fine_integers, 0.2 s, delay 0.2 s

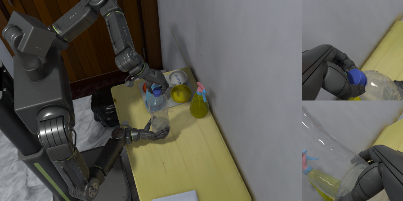R 463 -75 803, 87 49 2, 49 -87 3, 76, tips 14 -8 103, 18 82 106, 4 78 106, -11 78 103, -23 80 90. L 464 -73 1046, 0 -2 -100, -95 30 -1, 26, tips 13 -17 104, 17 -56 105, 3 -56 105, -11 -50 102, -23 -52 92. Base. Camera 316 -849 2083, 9 58 -81, 96 -26 -8
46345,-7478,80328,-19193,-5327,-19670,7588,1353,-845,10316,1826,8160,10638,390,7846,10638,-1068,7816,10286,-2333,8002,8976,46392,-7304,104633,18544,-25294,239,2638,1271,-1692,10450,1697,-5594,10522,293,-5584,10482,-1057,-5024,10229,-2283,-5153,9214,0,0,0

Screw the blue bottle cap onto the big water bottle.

46485,-7434,80382,-15462,-9469,-16159,6105,900,754,10514,1777,6685,10830,454,6940,10624,-977,7211,10283,-2329,8017,9027,46320,-7281,104541,10168,-29623,129,1183,1467,-4826,9356,1648,-3781,9914,392,-4563,10079,-1059,-5021,10231,-2288,-5149,9216,0,3,2
